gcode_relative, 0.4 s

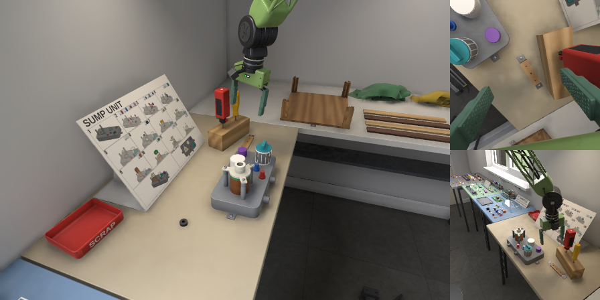R 895 -207 188, 12 1 -99, 99 7 12, 104. Camera 387 480 546, 56 -63 -53, -75 -66 -2

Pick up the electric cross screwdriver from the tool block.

G91 G1 X22.0 Y1.6 Z53.7 A1.7 B1.9 C-17.9 S64.7
